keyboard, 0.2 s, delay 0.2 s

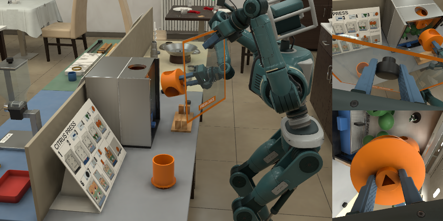R 78 646 1748, -88 34 33, -45 -82 -37, 37. L 147 361 1340, -60 67 44, 59 1 81, 35. Base. Camera 1685, 0 41 91, 100 1 0

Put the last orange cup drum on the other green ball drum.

R> a16 f7 s19 i1 q4 j6 x37 L> x35
